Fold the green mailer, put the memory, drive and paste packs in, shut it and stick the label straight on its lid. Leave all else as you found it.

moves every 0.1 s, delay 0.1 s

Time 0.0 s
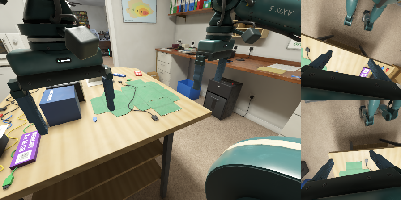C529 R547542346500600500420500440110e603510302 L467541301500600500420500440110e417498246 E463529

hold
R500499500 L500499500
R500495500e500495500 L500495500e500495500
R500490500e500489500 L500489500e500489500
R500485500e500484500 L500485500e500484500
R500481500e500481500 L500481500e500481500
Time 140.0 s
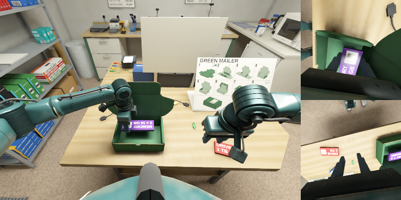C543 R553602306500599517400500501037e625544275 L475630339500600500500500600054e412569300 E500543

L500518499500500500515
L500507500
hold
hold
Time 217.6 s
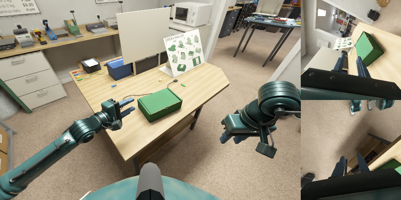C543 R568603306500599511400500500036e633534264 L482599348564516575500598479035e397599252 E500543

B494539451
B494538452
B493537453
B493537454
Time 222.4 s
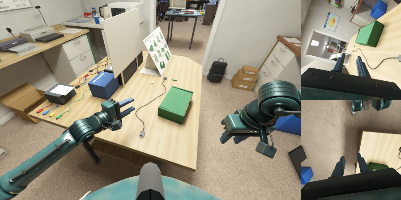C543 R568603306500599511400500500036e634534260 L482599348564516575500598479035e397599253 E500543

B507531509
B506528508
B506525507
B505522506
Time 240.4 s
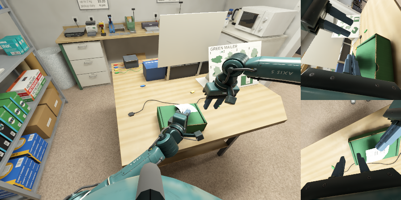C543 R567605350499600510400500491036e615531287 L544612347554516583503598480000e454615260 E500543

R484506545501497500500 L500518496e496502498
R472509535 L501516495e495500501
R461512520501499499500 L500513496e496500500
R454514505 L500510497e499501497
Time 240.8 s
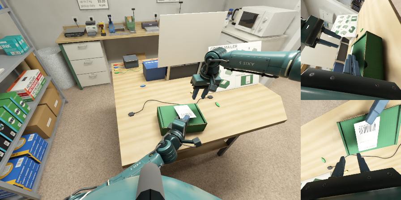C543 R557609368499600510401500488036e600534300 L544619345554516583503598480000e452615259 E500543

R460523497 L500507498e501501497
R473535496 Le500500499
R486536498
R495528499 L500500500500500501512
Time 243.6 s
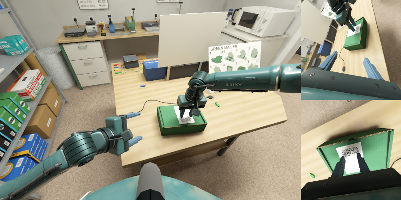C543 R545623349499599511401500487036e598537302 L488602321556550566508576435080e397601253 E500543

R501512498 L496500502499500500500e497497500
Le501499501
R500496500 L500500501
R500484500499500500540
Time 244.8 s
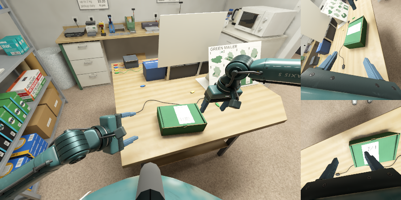C543 R573604342499599511401500487080e621530280 L487601321557551565509574434080e393598252 E500543

R556492491e523505465
R555492490500500500500e520506465
R541494492
R518498497
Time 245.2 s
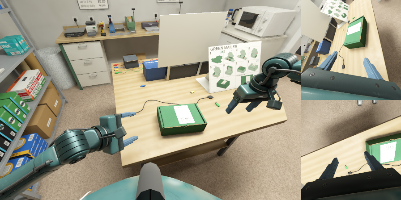C543 R594600338498599511401500487080e628531268 L486601321557551565508574434080e393597252 E500543

hold
hold
hold
hold
hold
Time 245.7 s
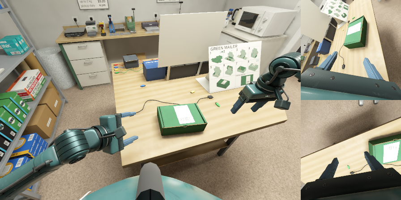C543 R596600338499599510401500487080e629532265 L487601321557551565508574434080e393598252 E500543

L500500499
hold
hold
hold
hold
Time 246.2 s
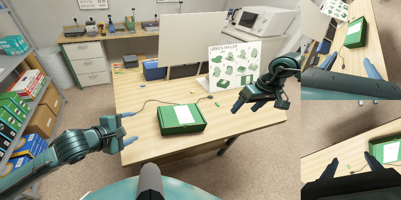C543 R596600338499599510401500487080e629532265 L487601321557551565509574434080e393598252 E500543

hold
hold
hold
hold
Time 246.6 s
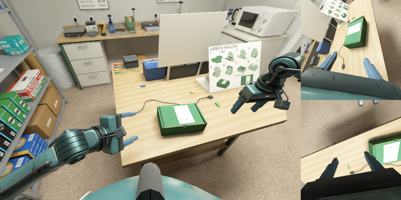C543 R596600338499599510401500487080e629532265 L487601321557551565509574434080e393598252 E500543

hold
hold
hold
hold
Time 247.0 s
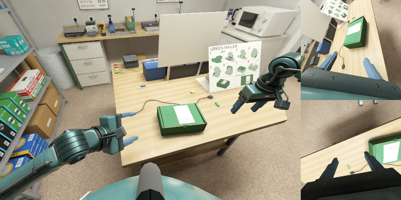C543 R596600338499599510401500487080e629532265 L487601321557551565509574434080e393598252 E500543

done
